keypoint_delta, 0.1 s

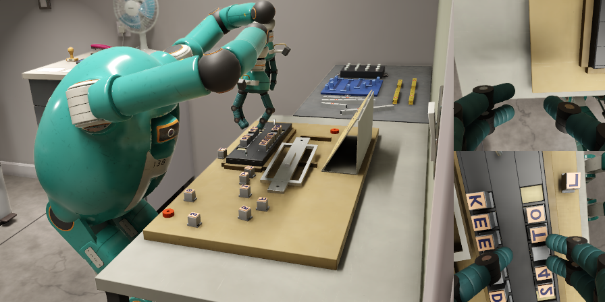R 46 434 1342, -8 99 -10, -90 -3 44, 31, tips 0 -25 145, 12 23 147, -12 23 147. L 104 401 1616, 1 100 -1, -44 0 -90, 27, tips 0 22 145, 12 -22 146, -12 -22 146. Base. Camera 539, -2 36 93, 100 6 0

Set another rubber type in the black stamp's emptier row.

R489494432509500505503500513t500500500i500500500m500500500 L500500499498500497502500505t500500500i500500500m500500500 B500500500
